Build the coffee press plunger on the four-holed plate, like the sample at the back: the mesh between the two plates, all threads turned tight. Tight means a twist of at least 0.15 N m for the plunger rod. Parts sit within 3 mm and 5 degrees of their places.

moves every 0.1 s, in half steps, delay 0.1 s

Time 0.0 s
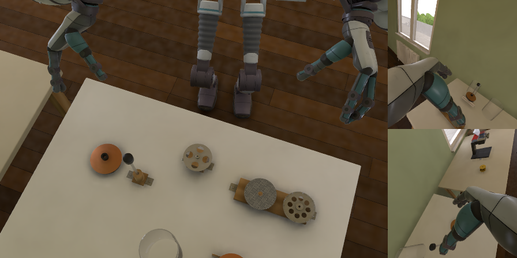C566 R420716385523557422409542503119t521486652i530630654m506630655e352725486 L568701362439562450445512583119t521513652i530370654m506370654e680734430

hold
B495500500
B481500500
B466500500
B457500500
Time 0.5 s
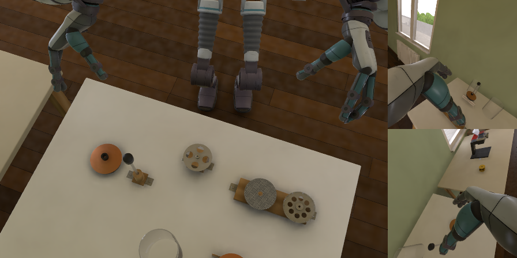C566 R420717390523558422409542504119t521486652i530630654m506630655e353725492 L568702366439562451445512583119t521513652i530370654m506370654e681734436

B461500500
B475500500
hold
hold
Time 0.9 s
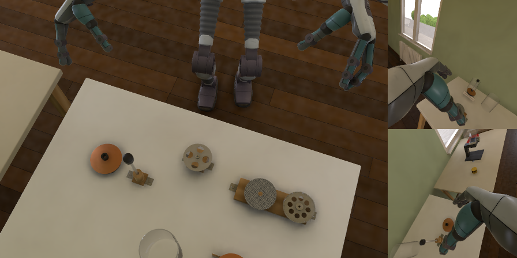C566 R422715406523557421409541503119t521486652i530630654m506630655e354725504 L570699382439561449445513582119t521514652i530370654m506370654e682734447

hold
hold
hold
hold
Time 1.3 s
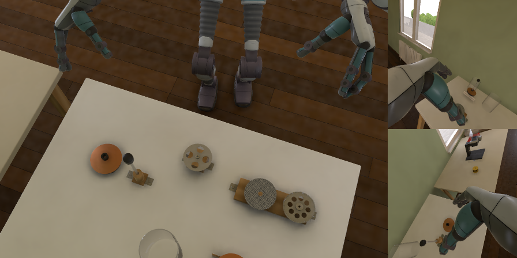C566 R421716403523557422409542503119t521486652i530630654m506630655e354725503 L570701379439562450445513583119t521514652i530370654m506370654e682734447

hold
hold
hold
hold
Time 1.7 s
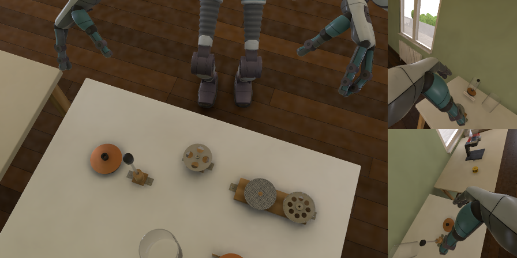C566 R421716402523558422409542503119t521486652i530630654m506630655e354725503 L570701378439562450445512583119t521514652i530370654m506370654e682734447

L497506495501502496500t500499501i500501501m500502500
L492518485501506490500t500495501i500505501m500505500
L485536468502512483500m500508500
L479550457503516476500t500494501i500504500m500505500
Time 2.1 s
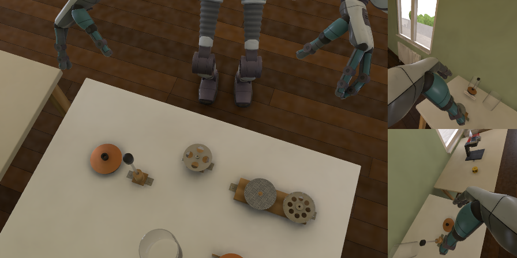C566 R421716403523558422409541503119t521486652i530630654m506630655e354725503 L569703377441565452448514584116t521511652i530376655m506373654e681735446

L476558449504520471500t500495501i500499499m500505500
L473562446504520469500i500496498
L471564445504522469500t500498500i500495498m500503500
L470564447503522470500i500495498e473516468
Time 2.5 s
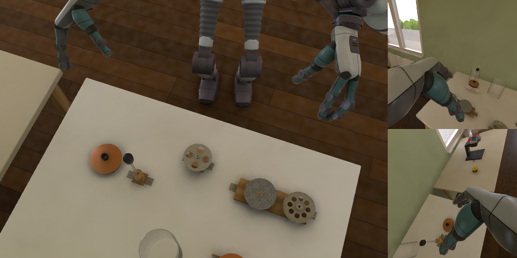C566 R422716403523558422409541504119t521486652i530630654m506630655e354725503 L564716367450578462464521591105t521506654i529382657m506379654e678739441

L473564446503522470500i500495498e474514469
L473562446503522470500i500490497e471514466
L471564445505522470500t500494501i500497499m500503500e471514463
L471564445507524471500t500499500i501492498m499500500
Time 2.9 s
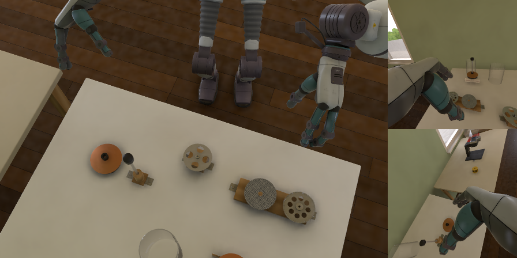C566 R422716403523558422409541504119t521486652i530630654m506630655e354725503 L559730356463588472484524596104t522505653i529380656m506380654e672742434

L471566445508526473500i501497498m500499500
L471564445510526474500
L473564444511526475500i500501499
L471564445510526477500t500498500m500501500
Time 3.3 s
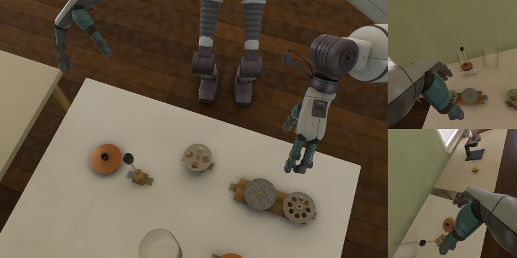C566 R422716403523558422409541504119t521486652i530630654m506630655e354725503 L553743346477596484506518598104t522504653i530377655m506380654e664745425

L471566445510526477500t499500500i500503500m500501500
L470566447510526477500t500501500m500501500
L473566449511524478500t500501500m500499500e455502463
L476564457509520481500
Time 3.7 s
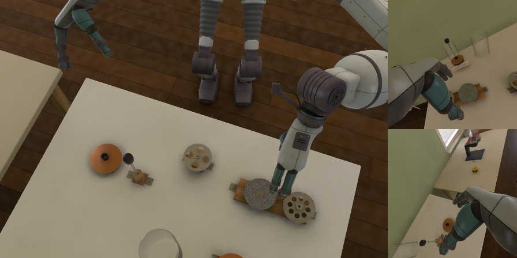C566 R421716403523558422409541504119t521486652i530630654m506630655e354725503 L547759334493600497529505595103t521504653i530380655m506381654e652748415

L486558471506514487500
L492554485502508491500
L498538493
L499524499
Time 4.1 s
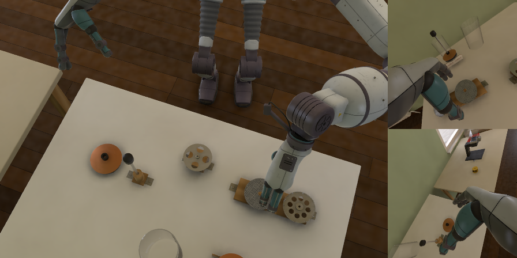C566 R421716403523558422409541503119t521486652i530630654m506630655e354725503 L546769330500600500536500593103t521504653i530380655m506380654e648749412

hold
hold
L500500500
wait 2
L496510499
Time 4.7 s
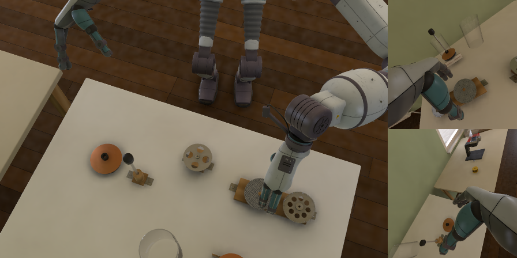C566 R421716403523558422409542503119t521486652i530630654m506630655e354725503 L545771330500600500536500593103t521504653i530380655m506380654e648751413

L487520497
L476536494
L470544492
L474546493500502500500
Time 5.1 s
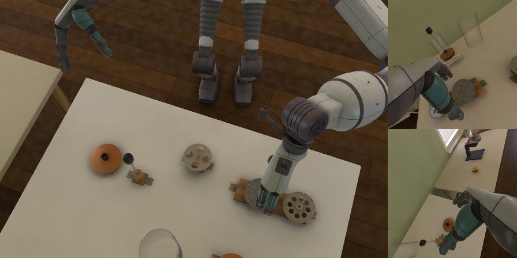C566 R422716403523558422409541503119t521486652i530630654m506630655e354725503 L542776329500600500536500593103t521504653i530380655m506380654e645754411

L483540495e493514499
L491534498e499510501
L497528500
L499522501
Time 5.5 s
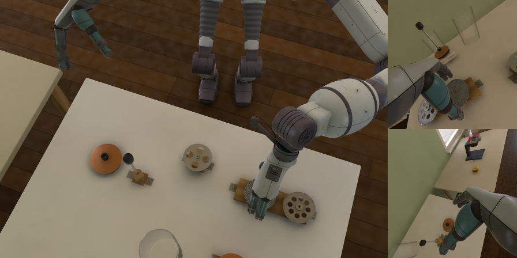C566 R421716403523558422409541503119t521486652i530630654m506630655e354725503 L539784328500600500537500593103t521504653i530380655m506380654e644756411

L500516500
hold
hold
L500500500t500499500i500502500m500502500
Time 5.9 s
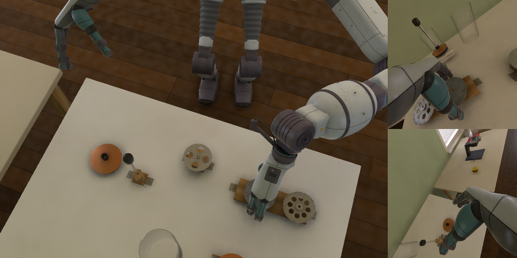C566 R421716403523558422409542503119t521486652i530630654m506630655e354725503 L539787328500600500537500593103t521504653i530381655m506380654e644758412

Lt500495500i500505500m500505500
Lt500492500i500508500m500509500
Lt500490500i500505500m500505500
Lt500496500i500505500m500505500
Lt500501500i500501500m500501500
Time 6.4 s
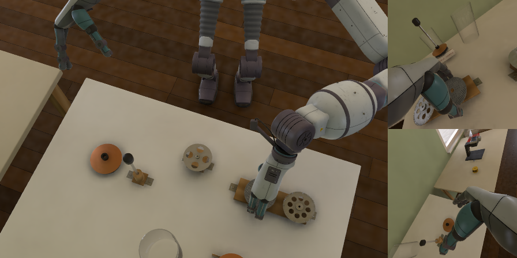C566 R421716403523558422409542503119t521486652i530630654m506630655e354725503 L539787328500600500537500593089t521496653i530387654m506387654e644758412

Lt500498500i500503500
hold
Lt500496500m500501500
Lt500496500i500503500m500502500
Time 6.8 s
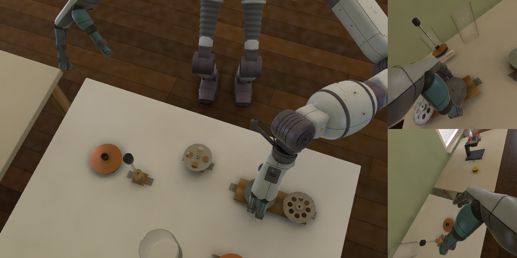C566 R421716403523558422409542503119t521486652i530630654m506630655e354725503 L539787328500600500537500593089t521497653i530388654m506388654e644758412

hold
hold
hold
L500494500
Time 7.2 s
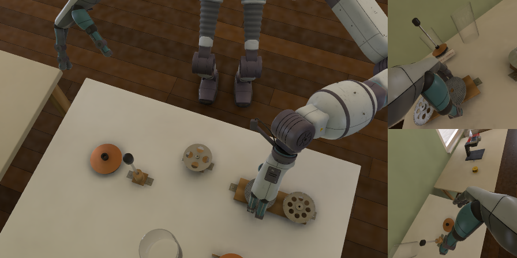C566 R421716403523558422409542503119t521486652i530630654m506630655e354725503 L539787328500600500537500593088t521497653i530388654m506388654e644758412

L500484500
L500466500
L496452504
L477446517
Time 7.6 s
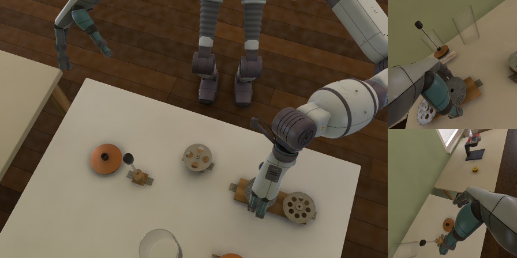C566 R422716403523558422409541503119t521486652i530630654m506630655e354725503 L539783328500600500537500593088t521497653i530388654m506388654e644757411

L455454535e478480480
L432472552e467488476
L421488561e460498475
L420502560e457506476
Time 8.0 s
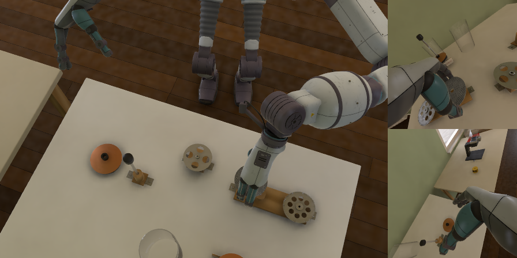C566 R421716403523558422409541503119t521486652i530630654m506630655e354725503 L527775338500600499537501593088t521497653i530388654m506388654e638754407

L429500552
L443500543
L454500537
L470500524
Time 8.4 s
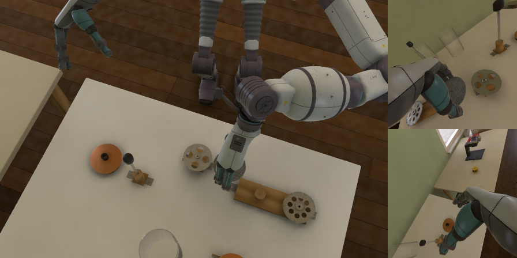C566 R421716403523558422409541503119t521486652i530630654m506630655e354725503 L514775347500600499537501593088t521497653i530388654m506388654e630755403

L481500515
hold
hold
L500500500
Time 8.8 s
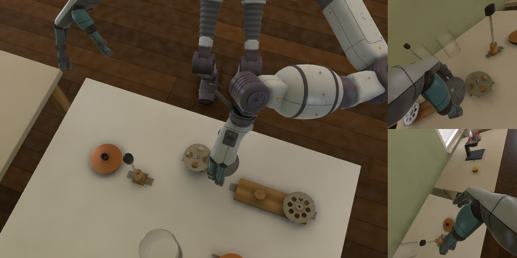C566 R422716403523558422409541503119t521486652i530630654m506630655e354725503 L512775349500600500537500593088t521497653i530388654m506388654e628755402

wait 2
L489502503
L475506510500500497500
L451512518498500496500
L436514524498500493500e442496475
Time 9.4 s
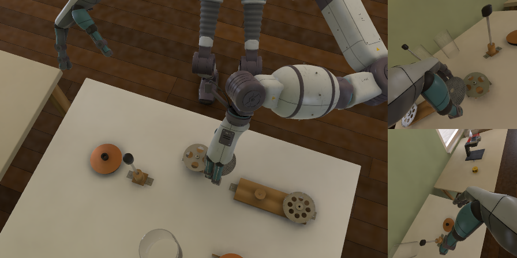C566 R422716403523558422409541503119t521486652i530630654m506630655e354725503 L509775351501600500537500593088t521497653i530388654m506388654e626756401

L431514524498500493500e438492474
L438512522498500493500
L454516518498500496500
L471518512497500497500
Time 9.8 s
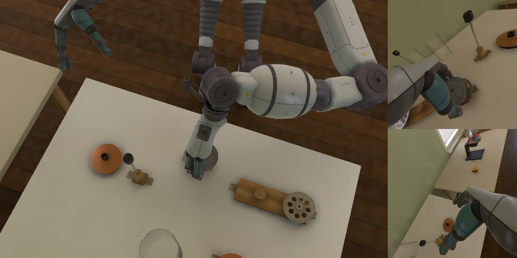C566 R421716403523558422409541504119t521486652i530630654m506630655e354725503 L495779356506600498537499593088t521497653i530388654m506388654e612755396

L488518505
L496516502
hold
hold
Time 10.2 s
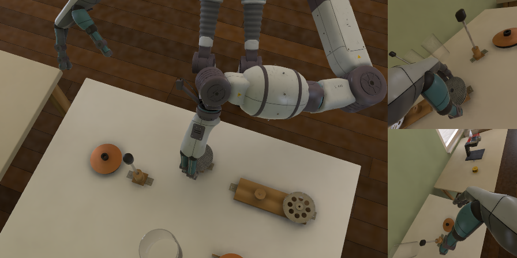C566 R422716403523558422409541503119t521486652i530630654m506630655e354725503 L493782356507600497537500593088t521497653i530388654m506388654e610757395

L500500500
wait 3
L500502500
L500506500
L500508500
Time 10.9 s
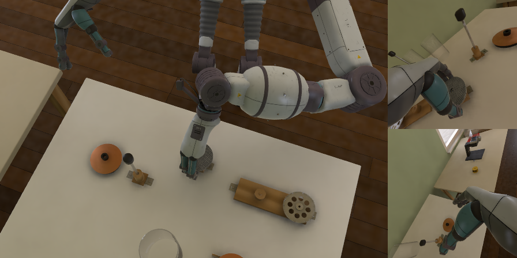C566 R421716403523558422409542503119t521486652i530630654m506630655e354725503 L493782356506600497537500593088t521497653i530388654m506388654e611757396

L500508500
L500508500
hold
hold
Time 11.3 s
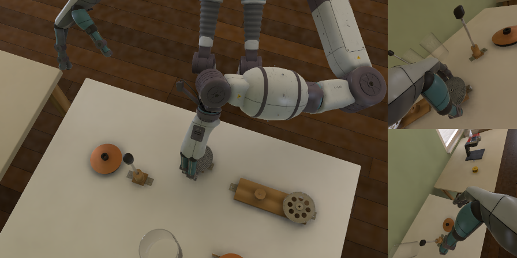C566 R421716403523558422409542503119t521486652i530630654m506630655e354725503 L493784356506600497537500593088t521497653i530388654m506388654e611758396

Lt501496501i499503501
hold
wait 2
Lt500497500i500502500
L500498500t500499500i500501500m500501500
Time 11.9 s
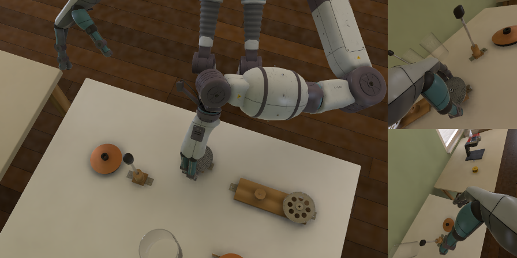C566 R421716403523558422409542503119t521486652i530630654m506630655e354725503 L493784356506600497537500593088t522497653i529388655m506388655e611758396

Lt500501500i500499500m500499500
hold
Lt500501500i500499500m500498500
L500498500t500501500i500499500m500498500
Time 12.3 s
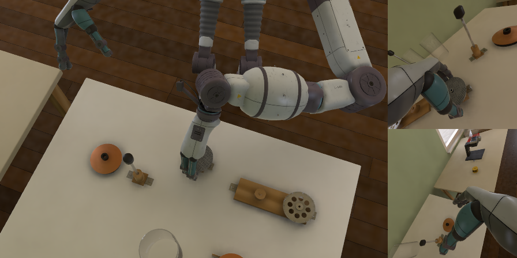C566 R421716403523558422409542503119t521486652i530630654m506630655e354725503 L493784356506600497537500593091t522499653i529387655m506387655e611758396

L500488500t500503500i500497500m500496500
L503474500t500505500i500494500m500493500
L514454494t500504500
L530444484501500501500m500497500e523468499
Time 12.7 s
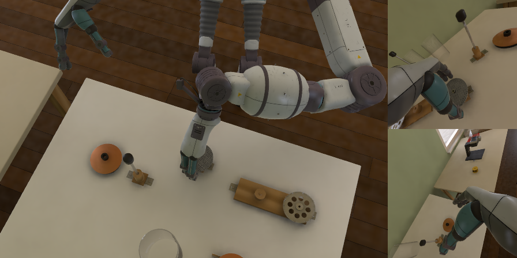C566 R421716403523558422409542503119t521486652i530630654m506630655e354725503 L493780356506600497537500593100t522503653i530383655m506382655e611757396

L559458470e550474510
L584482457e572488521
L596500449501500501500e583498531
L598502448502500504500
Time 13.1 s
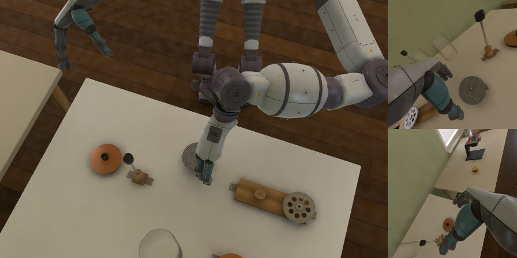C566 R421716403523557422409542503119t521486652i530630654m506630655e354725503 L506773350506600498537500593103t522504653i530381655m506380655e619752397

L598500448i500499500
L598502450
L596500449500500503500e567494536
L596502449e566490537
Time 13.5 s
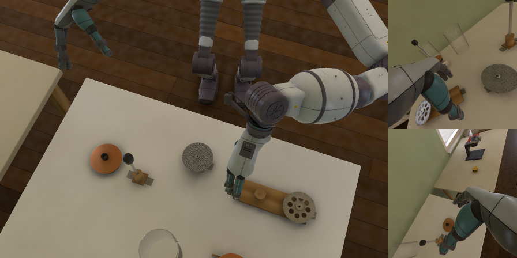C566 R421716403523557422409542503119t521486652i530630654m506630655e354725503 L526773339504600498537500593103t522504653i530380655m506380655e635753404

L596500449500498503500
L595500451500500503500
L596502449500500503500
L595502451
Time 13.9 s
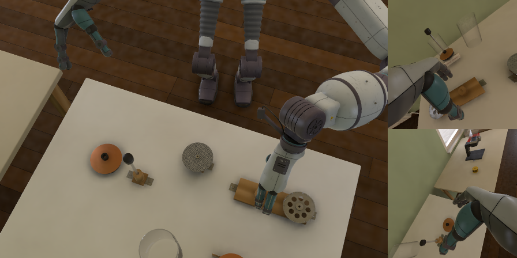C566 R421716403523557422409542503119t521486652i530630654m506630655e354725503 L546774329502600499537500593103t522504653i530380655m506380655e647751412

L588502455500500503500e537492528
L578500460e531490522
L565498466e522492517
L547500475e513498512
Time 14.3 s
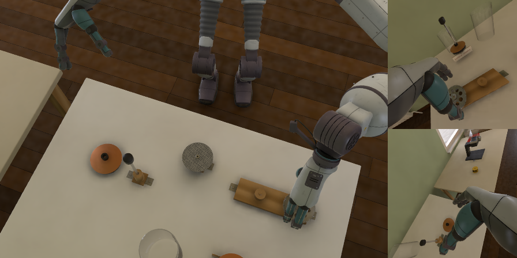C566 R422716403523558422409542503119t521486652i530630654m506630655e354725503 L564774319500600499537500593103t522504653i530380655m506380655e655750418

L532502483500498500500e509498508
L521502489
hold
hold
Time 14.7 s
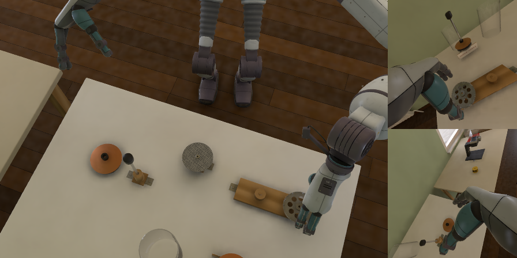C566 R422716403523558422409542503119t521486652i530630654m506630655e354725503 L569774316500600500536500593103t522504653i530380655m506380655e657750419

L500500500
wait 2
L495512503
L486524506
L482536508
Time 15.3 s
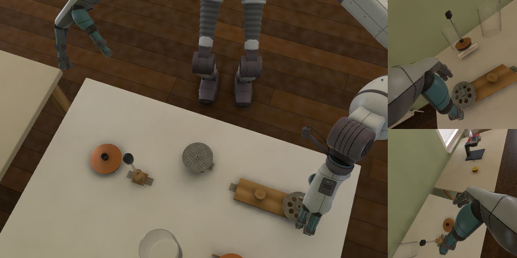C566 R422716403523558422409541503119t521486652i530630654m506630655e354725503 L568776317500600499536500593103t522504653i530380655m506380655e657751419

L482542508
L489542506
L495534503
L500524500
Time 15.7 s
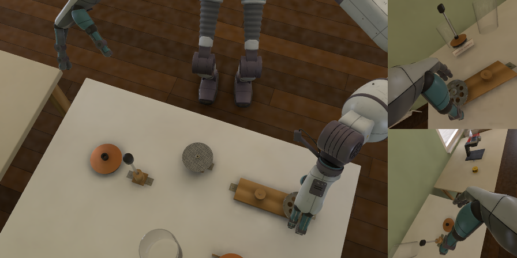C566 R421716403523558422409542503119t521486652i530630654m506630655e354725503 L566783318500600499536500593103t522504653i530380655m506380655e656754420

L500518500
L500510500
hold
hold
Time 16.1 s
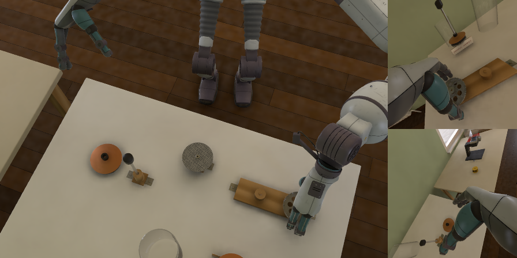C566 R421716403523558422409542503119t521486652i530630654m506630655e354725503 L566787318500600499536500593103t522504653i530380655m506380655e656756421

Lt500498500i500501500m500502500
Lt500495500i500504500m500505500
Lt500492500i500507500m500508500
Lt500491500i500510500m500505500
Lt500496500i500504500m500505500
Lt499500500i500499500m500501500
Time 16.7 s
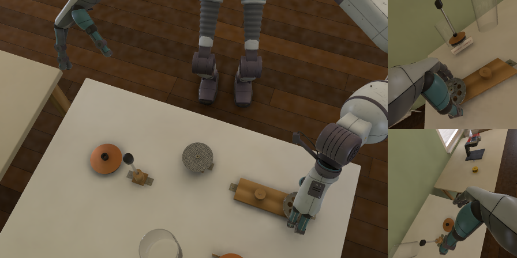C566 R421716403523558422409542503119t521486652i530630654m506630655e354725503 L566787318500600499536500593088t522496653i530388655m506387655e656756421

Lt500497500i500501500
Lt500494500i500503500m500501500
Li500503500
Lt500494500i500503500m500503500
Lt500494500i500504500
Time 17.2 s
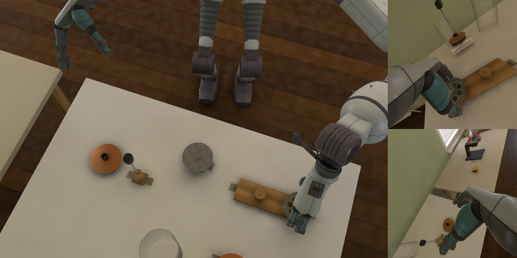C566 R421716403523558422409542503119t521486652i530630654m506630655e354725503 L566787318500600499536500593087t522495653i530387655m506388655e656756421

Lm500504500
hold
L500498500
L500494500
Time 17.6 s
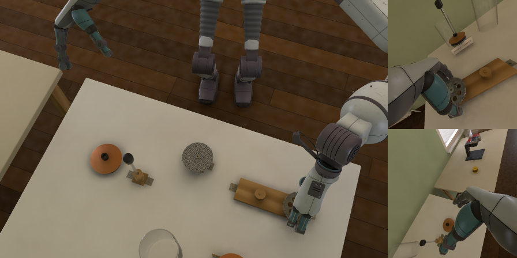C566 R421716403523558422409542503119t521486652i530630654m506630655e354725503 L566787318500600499536500593086t522495653i530388655m506389655e656756421

L500484500
L500466500e501482496
L497450503e500474492
L478444513
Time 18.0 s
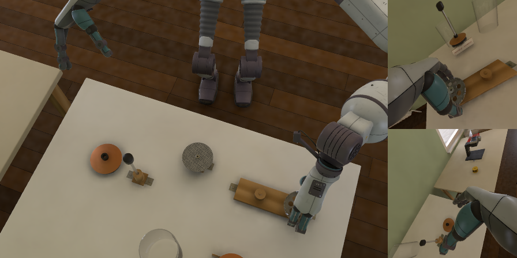C566 R422716403523558422409541503119t521486652i530630654m506630655e354725503 L566784318500600499536500593087t522495653i530388655m506389655e656754420

L453450525
L426468538
L411488546
L401500551e461504471
